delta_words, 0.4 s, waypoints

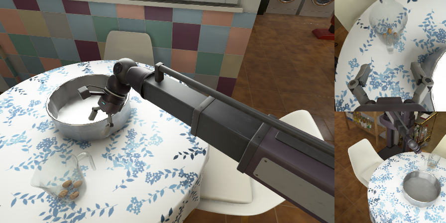R -207 470 413, -48 75 -45, -68 0 74, 70. Camera 1435, 1 69 72, 100 -2 0

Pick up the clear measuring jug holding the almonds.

R down 106 tipaway 0
